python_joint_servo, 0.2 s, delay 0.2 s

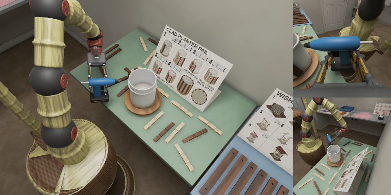R joints -36 25 10 111 -12 93 -19, 301 124 157, -56 -67 -49, -81 56 17, 53. Torso joints 126. Base. Camera 23 -472 1001, 40 38 -83, 69 -72 0
arm.servo_j([-0.624, 0.443, 0.175, 1.939, -0.213, 1.628, -0.325])
arm.gripper.move(0.053)
torso.move(0.126)
base.move(0.000, 0.000, 0.000)

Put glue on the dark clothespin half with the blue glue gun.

arm.servo_j([-0.581, 0.453, 0.176, 1.925, -0.250, 1.626, -0.349])
